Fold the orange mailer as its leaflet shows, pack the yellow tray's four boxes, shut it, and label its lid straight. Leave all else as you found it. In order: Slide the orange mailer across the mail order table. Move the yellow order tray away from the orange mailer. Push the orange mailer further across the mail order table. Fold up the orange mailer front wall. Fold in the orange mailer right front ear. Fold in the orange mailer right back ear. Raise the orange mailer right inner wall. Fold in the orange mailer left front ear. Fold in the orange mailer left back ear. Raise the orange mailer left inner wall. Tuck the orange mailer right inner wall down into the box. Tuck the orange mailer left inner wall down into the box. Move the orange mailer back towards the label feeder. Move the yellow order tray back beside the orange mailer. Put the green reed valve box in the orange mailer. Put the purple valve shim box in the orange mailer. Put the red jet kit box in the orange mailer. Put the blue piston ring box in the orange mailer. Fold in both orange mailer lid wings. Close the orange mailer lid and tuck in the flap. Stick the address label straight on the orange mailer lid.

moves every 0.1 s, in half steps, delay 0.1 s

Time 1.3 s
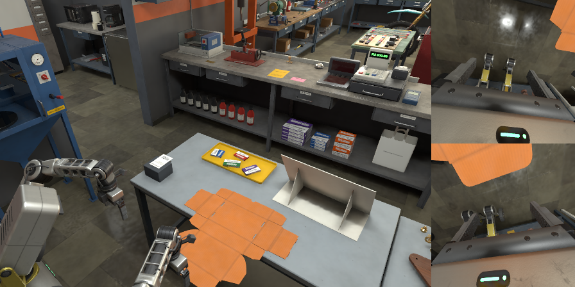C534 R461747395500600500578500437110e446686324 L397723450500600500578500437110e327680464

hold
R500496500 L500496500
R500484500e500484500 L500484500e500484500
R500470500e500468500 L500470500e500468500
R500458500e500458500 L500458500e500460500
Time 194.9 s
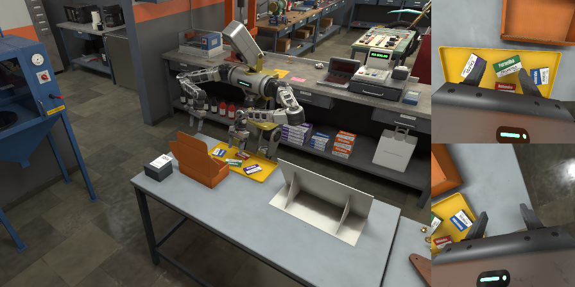C534 R462743643482597482429500571070e439690718 L523743581482597482429500571070e594674556

B505500517
R500500503 B503500511
hold
hold
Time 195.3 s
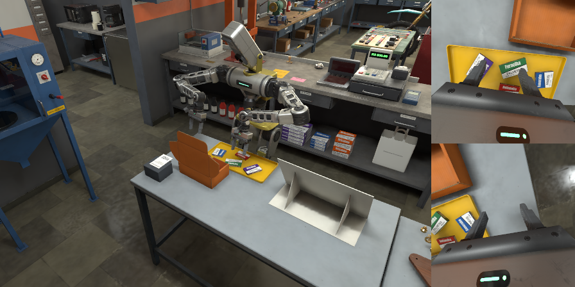C534 R462743636483597481426500567070e435690709 L527743578483597481426500567070e599674556

hold
hold
hold
B501500504
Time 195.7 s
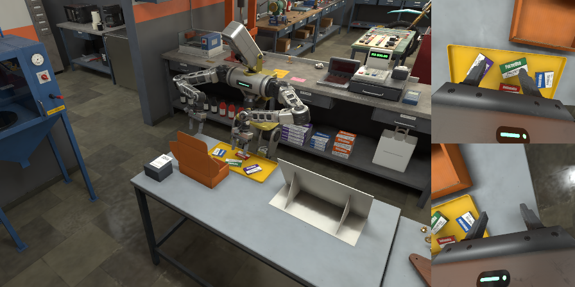C534 R462743636483597481425500567070e435690709 L527743578483597481426500567070e599674556

B506500514
B510500523
B510500523
hold
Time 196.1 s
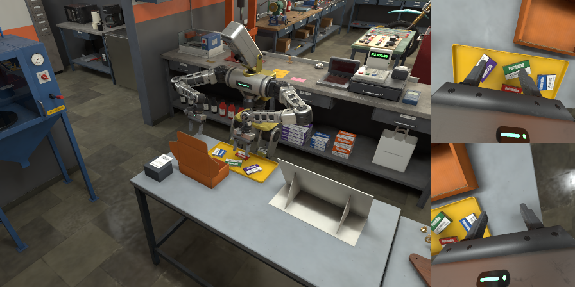C534 R462743630484597480422500563070e432690703 L530743574484597480423500563070e602674556

hold
hold
hold
hold
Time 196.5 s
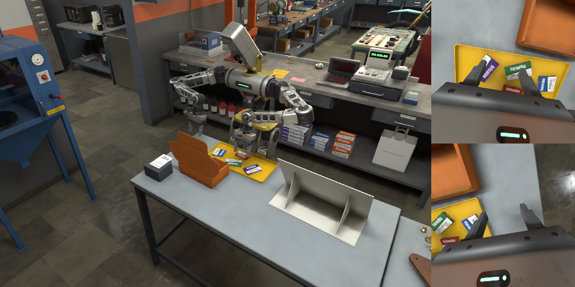C534 R462743629484597480422500562070e431690700 L531743574484597480422500563070e604674556

hold
R499498499500498500495 L501498501500502500500
R495492485494486500500 L502488504501516496500
R489484471490474499496 L503478508503530494500
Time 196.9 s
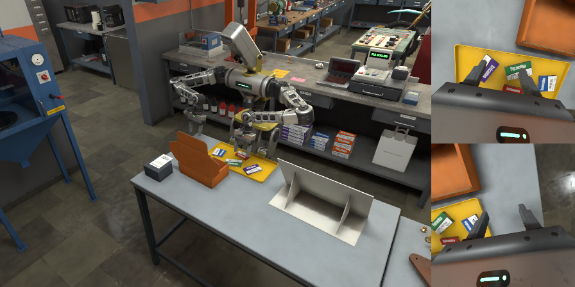C534 R462743628484597480421500562065e431690700 L531743574484597480422500563070e604674556

R486482465489468498500 L501480511502534491500
R488482465487466499495 L496490516502536491500
R486480465487466499500 L491504519502536491500
R486480465489466498495 L488514519502536491500
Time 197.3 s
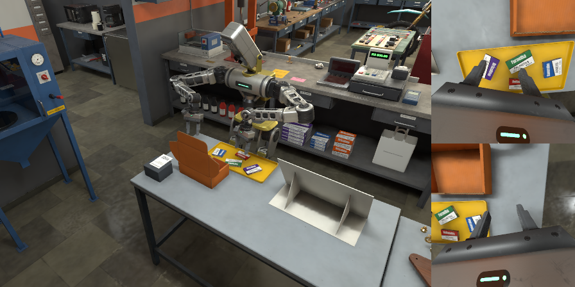C534 R460739621491595469410505542056e431689702 L531739576485598486440503580070e604672556

R487482464489468498500 L487520520505536491500
R488480465487468499496 L485524522505536491503
R487480467487468499500 L484526523502534491500e460500496
R487482467487466499495 L484524523502534491500
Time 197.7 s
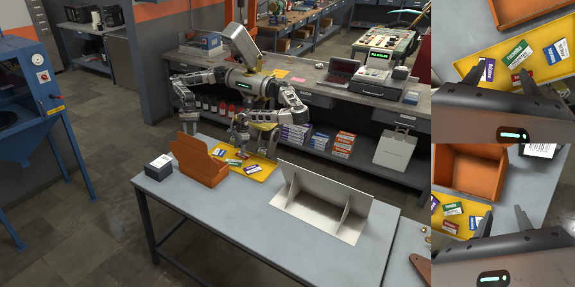C534 R457735613501591459402509518047e431687703 L528743581489599492465503594073e598673556

R486482465487466499500 L483524522502536491500
R487482464489468498495 L485526522502536491500
R486482468489468498500 L485524522504536493500
R483482471487466499497 L484524523504536493500
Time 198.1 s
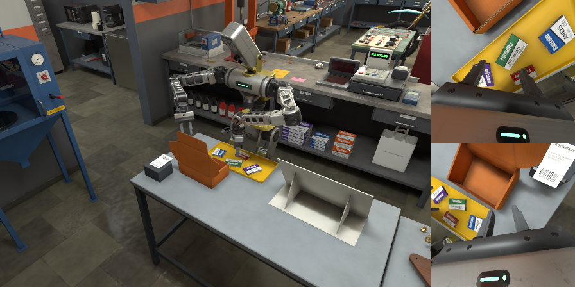C534 R453730605515587452401511489037e430687702 L524750586494600497495503600073e589674555

R480486474487466499500 L484524523502536491500
R476488476487466499500 L484522521502532491500
R472490477487466499500 L491514513501520496500
R469490480489468501500e500500479
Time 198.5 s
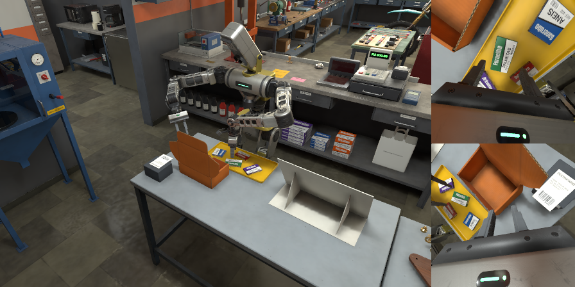C534 R449727600527582450407510466034e431688699 L521754591500600500519500598073e580677556

R465492487489468501500
R461492489487466499500
R460496491489466498500
R461496489487466499500
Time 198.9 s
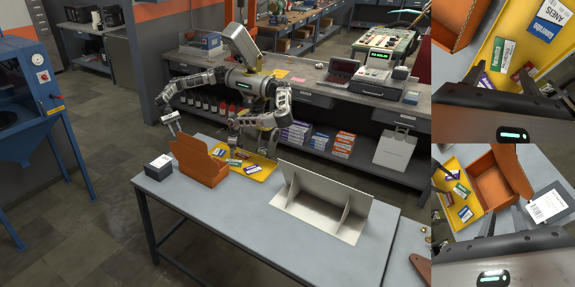C534 R441725596542577452420506440034e431689694 L520755591500600500522500598073e579677556

R464496486487468499500
R462498482489470501500
R459502471492480500500
R454508458497490500500
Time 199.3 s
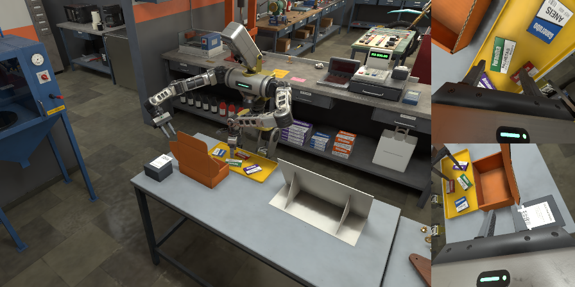C534 R432725592554572456437501423034e433690683 L520755591500600500522500598073e579677556

R460510461499496501500
R478506480
L500500500
hold
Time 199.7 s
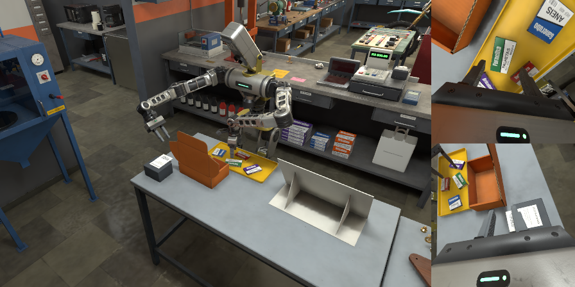C534 R426726586555572457439500421034e437688668 L520755591500600500522500598073e579677556

hold
hold
L501544499
L501584499
L501586499e486542506
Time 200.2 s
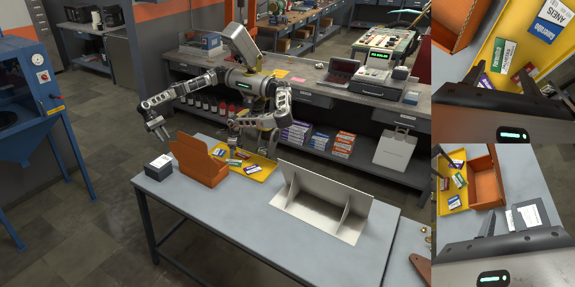C534 R426726586555572457439500421034e437688669 L520758591500600500521500598073e579679556

L500564500
L500534500
hold
hold
